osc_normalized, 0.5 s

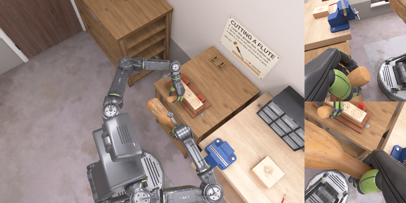R 319 44 1068, -49 11 -87, 85 27 -45, 0, tips 13 51 118, 20 39 121, 5 35 117, -11 44 118, -27 46 108. L 428 271 989, -43 -11 -89, -35 94 5, 32, tips 5 -20 123, 21 -66 125, 5 -67 125, -13 -66 123, -27 -63 109. Base. Camera 107 -254 2278, 14 39 -91, 93 -37 -2

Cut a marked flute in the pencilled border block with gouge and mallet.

[-0.015, -0.005, -0.032, -0.002, -0.026, -0.001, 1.00, 0.000, 0.000, 0.000, 0.000, 0.000, 0.000, 0.000, 0.000, 0.000, 0.000, 0.000, 0.000, 0.000, 0.000, 0.000, -0.007, -0.006, -0.008, 0.005, -0.029, 0.000, 0.64, 0.000, 0.000, 0.000, 0.000, 0.000, 0.000, 0.000, 0.000, 0.000, 0.000, 0.000, 0.000, 0.000, 0.000, 0.000, 0.000, 0.000, 0.000]
